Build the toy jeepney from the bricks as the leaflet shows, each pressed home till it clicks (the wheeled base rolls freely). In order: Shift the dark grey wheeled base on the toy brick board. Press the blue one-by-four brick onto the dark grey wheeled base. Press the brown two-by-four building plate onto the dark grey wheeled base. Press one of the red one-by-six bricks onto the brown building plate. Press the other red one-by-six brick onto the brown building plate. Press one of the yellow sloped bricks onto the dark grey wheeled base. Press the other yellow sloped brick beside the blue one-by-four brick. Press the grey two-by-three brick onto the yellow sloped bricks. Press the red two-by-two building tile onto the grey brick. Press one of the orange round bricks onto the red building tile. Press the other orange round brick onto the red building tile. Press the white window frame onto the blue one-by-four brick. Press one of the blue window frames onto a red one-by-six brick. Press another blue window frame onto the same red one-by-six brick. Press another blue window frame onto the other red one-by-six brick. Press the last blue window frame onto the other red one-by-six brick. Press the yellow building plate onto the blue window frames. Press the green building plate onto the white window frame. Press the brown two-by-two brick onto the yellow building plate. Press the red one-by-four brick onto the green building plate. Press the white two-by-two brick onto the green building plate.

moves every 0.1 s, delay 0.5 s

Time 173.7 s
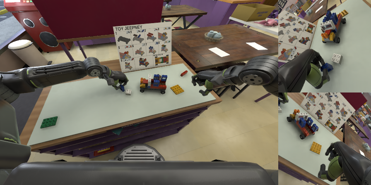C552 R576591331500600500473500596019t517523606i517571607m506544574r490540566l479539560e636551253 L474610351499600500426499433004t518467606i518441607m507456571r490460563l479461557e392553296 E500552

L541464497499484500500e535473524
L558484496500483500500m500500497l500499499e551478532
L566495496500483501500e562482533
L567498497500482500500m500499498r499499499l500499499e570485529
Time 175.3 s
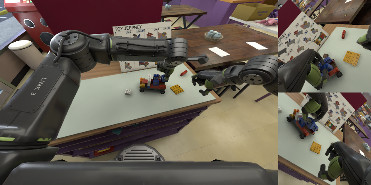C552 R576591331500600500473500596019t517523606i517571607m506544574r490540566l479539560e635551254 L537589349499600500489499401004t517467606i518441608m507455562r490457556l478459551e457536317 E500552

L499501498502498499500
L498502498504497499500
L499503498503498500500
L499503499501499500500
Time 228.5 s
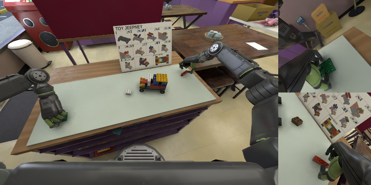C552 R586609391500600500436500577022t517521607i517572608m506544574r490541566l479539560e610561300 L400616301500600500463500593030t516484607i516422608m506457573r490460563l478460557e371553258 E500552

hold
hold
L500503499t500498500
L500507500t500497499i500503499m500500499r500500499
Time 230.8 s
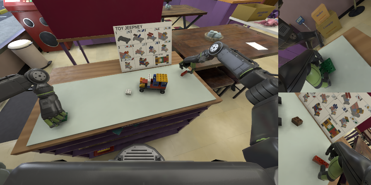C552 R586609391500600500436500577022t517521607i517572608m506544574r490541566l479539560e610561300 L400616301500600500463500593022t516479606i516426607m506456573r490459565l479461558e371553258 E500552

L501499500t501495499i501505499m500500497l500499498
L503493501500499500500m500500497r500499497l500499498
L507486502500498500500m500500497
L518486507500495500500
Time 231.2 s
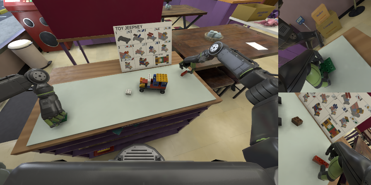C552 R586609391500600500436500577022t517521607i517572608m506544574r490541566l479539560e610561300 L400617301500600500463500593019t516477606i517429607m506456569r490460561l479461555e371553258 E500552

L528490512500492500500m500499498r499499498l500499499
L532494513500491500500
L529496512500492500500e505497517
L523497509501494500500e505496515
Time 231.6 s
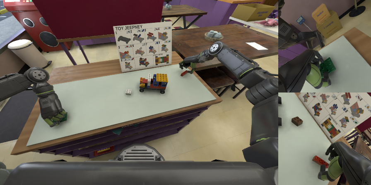C552 R586609391500600500436500577022t517521607i517572608m506544574r490541566l479539560e610561300 L401614301500600499462501592019t517477606i517429607m506456565r491459558l479460552e371553258 E500552

L516497506501496500500
L509499503
L503499501500499499500
L500499499
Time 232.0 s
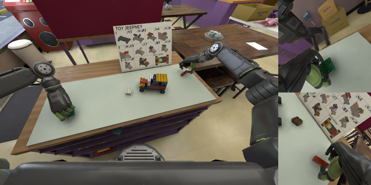C552 R586609391500600500436500577022t517521607i517572608m506544574r490541566l479539560e610561300 L412611306500600499452501588019t517477607i517429607m506455563r490458556l478459551e373553264 E500552

hold
L500498499
L501490500
L504481501500499500500
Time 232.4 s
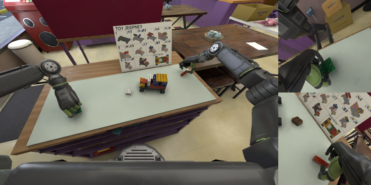C552 R586609390500600500436500577022t517521607i517572608m506544574r490541566l479539560e610561300 L418611309500600500448500585019t517477607i517429607m506455563r490458556l478459551e374552269 E500552

L517479507500496500500
L533482514500493500500
L546486520500490500500
L553488523500488500500e520494535
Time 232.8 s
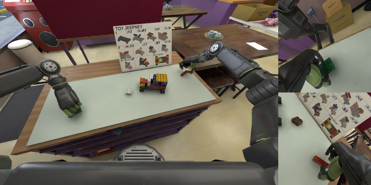C552 R586609390500600500436500577022t517521607i517572608m506544574r490541566l479539560e610561300 L418609309500600500447500585019t517477607i517429607m506455563r490458556l478459551e374552268 E500552

L556489524500486500500e522492534
Re500499500 L557489524500485500500
L557489524500484500500
L557488525501484500500
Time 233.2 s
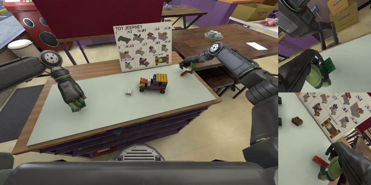C552 R586609391500600500436500577022t517521607i517572608m506544574r490541566l479539560e610561300 L431601315500600500439500579019t517477607i517429607m506455563r490458556l478459551e378550277 E500552

L556491525501484500500
L557490525501483499500
L557489524501483499500e536492526
L556489525501484500500e539488524
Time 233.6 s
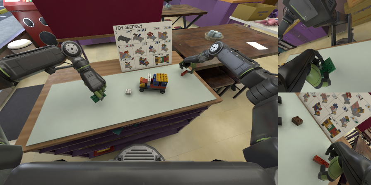C552 R586609390500600500436500577022t517521607i517572608m506544574r490541566l479539560e610561299 L453597325500600499425501566019t517477607i517429607m506455563r490458556l478459551e386547288 E500552

L556489525501484500500e541491522
L556489525501485499500e544492520
L552490524501487499500e545492517
L547491522501489500500e544493513
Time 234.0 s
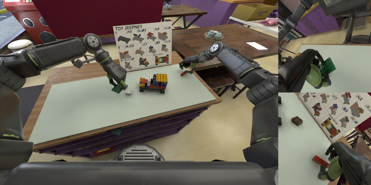C552 R586610390500600500436500577022t517521607i517572608m506544574r490541566l479539560e610560299 L478593336500600499411500546019t517477607i517429607m506455563r490458556l478459551e399545302 E500552

L540493518501491500500e539496509
L532497514502493500500e532499506
L519503510502496499500e521502504
L509508505501498499500
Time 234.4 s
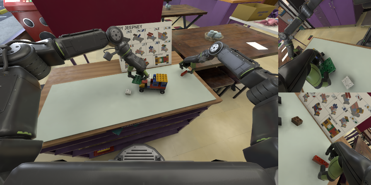C552 R586610390500600500436500577022t517521607i517572608m506544574r490541566l479539560e610560299 L502589348500600499403500525019t517477607i517429607m506455563r490458556l478459551e417541312 E500552

Lt499497499i500503499r500499500l500499500
L500501499t499498499i500502499m500500501r500499501l500500501
L499499499m500500503r500500502l501500502
Lr500501503l501501502
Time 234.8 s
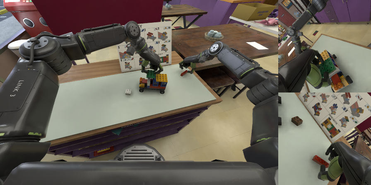C552 R586609390500600500436500577022t517521607i517572608m506544574r490541566l479539560e609560299 L519587356500600500401500512019t517477607i517429607m506455563r490458556l478459551e436539317 E500552

Lm500501503l501501502
hold
L498499499
hold
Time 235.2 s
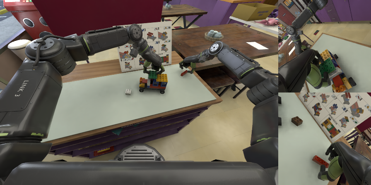C552 R586609390500600500436500577022t517521607i517572608m506544574r490541566l479539560e610560299 L521589356500600500401500512019t516477606i517429607m506455563r490457557l478459552e437540317 E500552

L498499499
hold
hold
hold
L498501498502499499500
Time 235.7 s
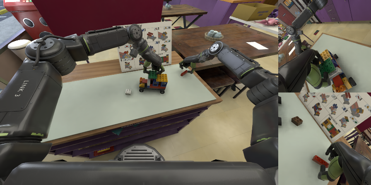C552 R586609390500600500436500577022t517521607i517572608m506544574r490541566l479539560e610560299 L520589356500600500401500512019t516477606i517429607m506456567r490459560l479460554e437540317 E500552

L498503498503498499500
L498505498502499499500
L499507499
L499507499
L499504499
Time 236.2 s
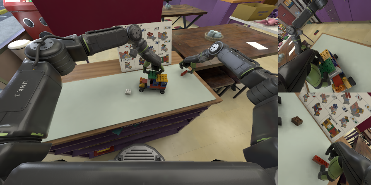C552 R586609390500600500436500577022t517521607i517572608m506544574r490541566l479539560e610560299 L520589356501600501401501511019t516477606i517429607m506456567r490459560l479460554e436540317 E500552

hold
hold
hold
hold
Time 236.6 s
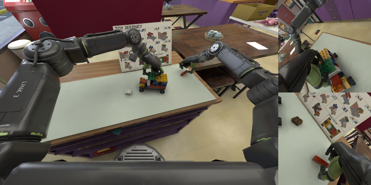C552 R586609390500600500436500577022t517521607i517572608m506544574r490541566l479539560e610560299 L520592356502600503401501510019t516477606i517429607m506456567r490459560l479460554e434541317 E500552

L499502498
L499505498500500501500t501498500m500500501r500500501
L498507498i500503499
L498508498500500501500t501497500m500499500r500500499
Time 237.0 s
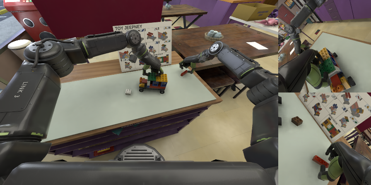C552 R586609390500600500436500577022t517521607i517572608m506544574r490541566l479539560e610560299 L520593356502600503401501510019t516477606i517429607m506456567r490459560l479460554e434541317 E500552

L497511498500500501500i500504499m500499498r500499498l500499499
L497512498t502496500m500500497l500499498
L497511498i501505500m500500497r500499498
L498510497t502495500r500499498l500499498
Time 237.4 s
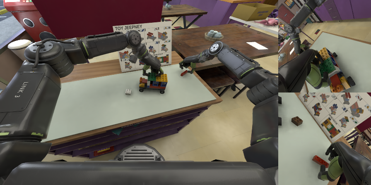C552 R586609390500600500436500577022t517521607i517572608m506544574r490541566l479539560e610560299 L520593356501600503400501510019t516477606i517429606m506456568r490459560l479460554e435542317 E500552

Lm500499498
Lr500499498
hold
hold
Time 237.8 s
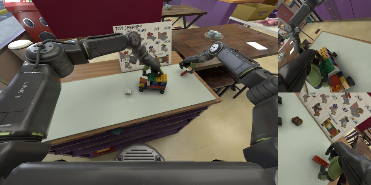C552 R586609390500600500436500577022t517521607i517572608m506544574r490541566l479539560e610560300 L520594357501600503400501509019t516476605i517428606m506456565r490458558l478459553e434542317 E500552

L498506498t501496500i500504500
L499502498t500499500i500501500
L500501498t500501500i500499500
L500498498t500502500i500498500
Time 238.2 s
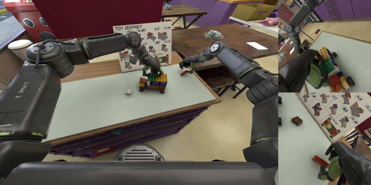C552 R586609391500600500436500577022t517521607i517572608m506544574r490541566l479539560e610560300 L520594356502600503400501509020t516476605i517428606m506455563r490457556l478458551e434542317 E500552

L499489498
L500479501501498501500e504487499
L507475512500491500500t500502500m500501504r500502503l500501501e514483500
L517479526500483500500i499499501m500502507r500501503l501502505
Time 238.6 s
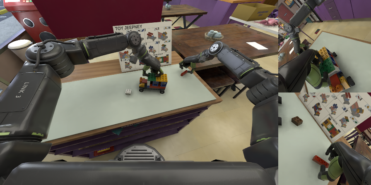C552 R586609390500600500436500577022t517521607i517572608m506544574r490541566l479539560e610560299 L520594356501600503400501510020t516476605i517428606m506455563r490457556l478458551e435542317 E500552

L525493538499476500500t500502501m500502508r500502507l500501503
L529507544499471500500i500499501m500500506r500501504l501502505
L524525538500469500500m500500504l500501504
L517538526500471499500r500500502e526525501
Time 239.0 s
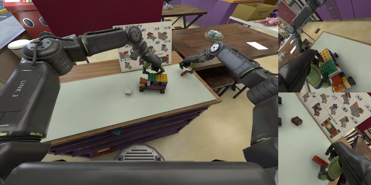C552 R586609390500600500436500577022t517521607i517572608m506544574r490541566l479539560e610560299 L521587358500600503400500504023t516479605i517427606m506455564r490457556l478458551e437538317 E500552

L507541513500476499500m500500502l500500502e510530502
L501539504501482499500r500500502e500526502
L499530500501490500500r500500502l501500501e500521501
Re499500501 L499522498501496500500e502519500
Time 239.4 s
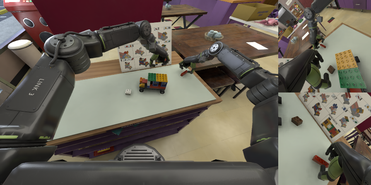C552 R586610390500600500436500577022t517521607i517572608m506544574r490541566l479539560e609560299 L532591375499600500407499464024t516481606i517426607m506457572r490459562l479461557e454539317 E500552

L500511498e503512501
Lr500501501e501506500
L499498499500500500500
hold
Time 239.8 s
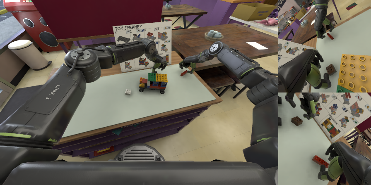C552 R586610390500600500436500577022t517521607i517572608m506544574r490541566l479539560e610560299 L534606379499600500420499441024t516481606i517426607m506457574r490459564l478461559e457548318 E500552

hold
L500505499t501496500i500504501
L500510500500499500500
L499511500i500505500e503512498
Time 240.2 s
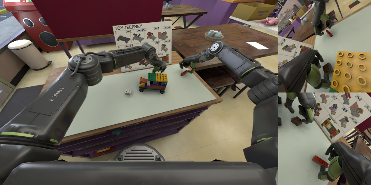C552 R586609390500600500436500577022t517521607i517572608m506544574r490541566l479539560e610559299 L534609379499600500421500439025t516481606i517426607m506457574r490460566l479461559e456552318 E500552

L499508500e502513498
L499505499t500499500i500501500
L499502498i500502499m500500499r500500499
Lt500497499i501505499m500500497r500500497l500500498
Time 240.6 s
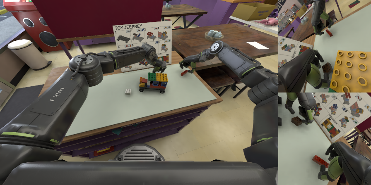C552 R586609390500600500436500577022t517521607i517572608m506544574r490541566l479539560e610559299 L535611379499600500421499439022t516479606i517427608m506457574r490460566l479461559e457553318 E500552

Lt500495498i501506498
Lm500500497r500500497l501500497
Lt501495499i501505499m500500497r500500497
Lt501496499i501504499m500500497l501500498
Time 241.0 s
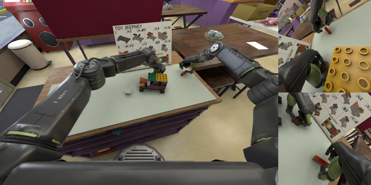C552 R586609390500600500436500577022t517521607i517572608m506544574r490541566l479539560e610560299 L535615380499600500421499438018t517476606i517431608m506457574r490460566l479461559e457557318 E500552

Lt500498499i500504499m500500497r500500497l500500498
L499497499t500498499m500500497l500500498
L499490499t500496499i501506498m500500497r499499498
L499481499500501499500t500495498i501507497m500500497r499499498l500499498
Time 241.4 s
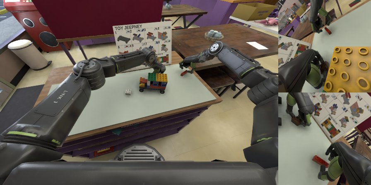C552 R586609390500600500436500577022t517521607i517572608m506544574r490541566l479539560e610560299 L535615380499600500421499438016t517475606i517433607m506457571r491460563l479461557e457557318 E500552

L499471498500506499500t500494498i501508497m500499498
L499462497500511500500m500499498r500499498l500499498
L500455492500517500500
L502453483500523500500
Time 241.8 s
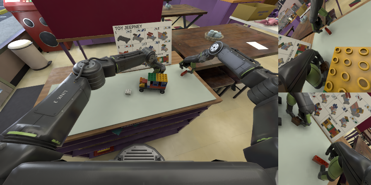C552 R586609390500600500436500577022t517521607i517572608m506544574r490541566l479539560e610560299 L535613380499600500421499438015t517475606i517432608m506456566r491460559l479461554e457556318 E500552

L503457471500526499500m500499499r500499499l500499499e498483500
L504465460500527499500e492485500
L504474457500525500500e492488499
L504482459500521500500r499499499e494494500
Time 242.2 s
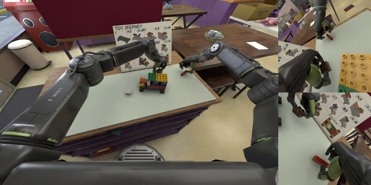C552 R586609390500600500436500577022t517521607i517572608m506544574r490541566l479539560e610560299 L535598378500600500412500452016t517475606i517433608m506455564r490459557l479459552e457551318 E500552

L503499468499516500500e496504500
L501514481499512500500e499511500
L500520491499507500500
L500515496
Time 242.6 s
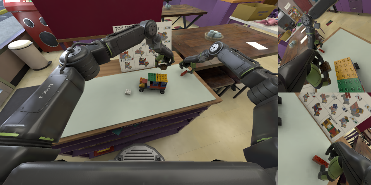C552 R586609390500600500436500577022t517521607i517572608m506544574r490541566l479539560e610560299 L537584366501600501401501485016t517475607i517433608m506455563r490458556l478459551e454546318 E500552

L499508498
hold
L499499499
hold
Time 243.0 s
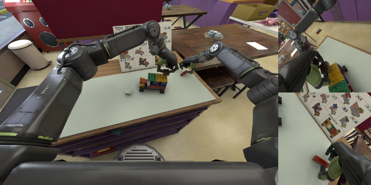C552 R586610390500600500436500577022t517521607i517572608m506544574r490541566l479539560e610560299 L538587354501600500400501508016t517475607i517433608m506455563r489457556l478458551e452548318 E500552

hold
L498501500500501500500
L498502500501503501500
L499501499
L499500499
L498501499
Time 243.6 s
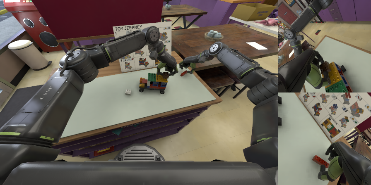C552 R586610390500600500436500577022t517521607i517572608m506544574r490541566l479539560e610560299 L539589354501600500400501508016t517475607i517433608m506455563r489457556l478458551e452549318 E500552

L498502499
L499501499
hold
hold
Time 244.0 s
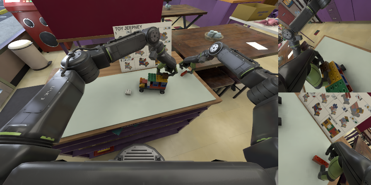C552 R586610390500600500436500577022t517521607i517572608m506544574r490541566l479539560e610560299 L538590354500600501401500511016t517475607i517433608m506455563r489457556l478458551e453550318 E500552

hold
hold
R501504499t500511500i501489500 L499501499500500501500t500493498i502509497
R502509498500501499500t500503499i500498499 L498503499t500488496i502513494
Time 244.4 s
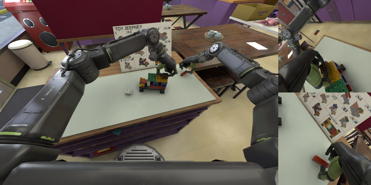C552 R586610390500600500436500577022t517521607i517572608m506544574r490541566l479539560e610560299 L538591354500600501401500511016t517475606i517433608m506455563r489457556l478458551e453550318 E500552

R501510498t501506498i501495498m500500498r500500498l500500498 L498504499i502514494
R500508499501501500500t501505500i501495500m500499500r500499500l501500500 L498505498501500501500t500487496
R499505499t500507501i500496501m500500501 L498507498
R499501499500500500500t500500501i500496501m500500501l500500501 L498507498
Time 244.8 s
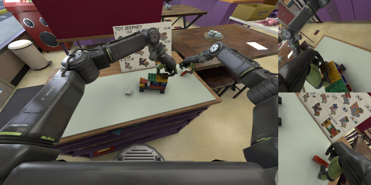C552 R586610390500600500436500577022t517521607i517572608m506544574r490541566l479539560e610560299 L538591354500600501401500511016t517475606i517433608m506455563r489458556l478458551e453550318 E500552

Rt500501500i500497500 L498507499
L498508499
Rt500500499
R500499500t501504498i501494498m500500498r500501498l501500499
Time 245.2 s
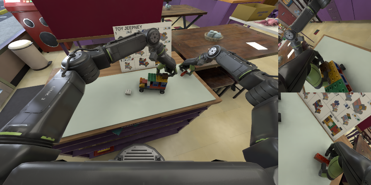C552 R587614390500600500437500578011t517529606i518565607m506544573r490541565l479539558e610562299 L538591355499600502401499511016t517475606i517433607m506455563r489458556l478458551e453550318 E500552

Rt501508496i502491496m500500497r500500497l501500497
Rt501507497m500500497
R499499499i501493497m500500497r500500497l501500497
Rt500505499i500495498m500500497r500500497
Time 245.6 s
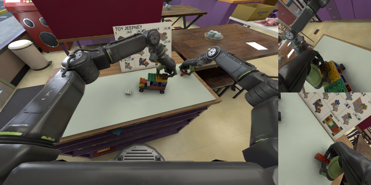C552 R587615390500600500437500578006t517532607i518561608m506543574r490540566l478539559e610562299 L538592355499600502401499511016t517475606i517432607m506455563r489457556l478458551e453551319 E500552

Rt500505498i501494497m500500497l501500498 L499506499t500493498i501507497
R499498499m500500497r500500497l500500498 L499503499t501500500i500501500
R499493500m500500497l500500498 L499500499t500502500i500498500
R500484500m500500497r500501497l500500498 L500499499t499505500i499496500
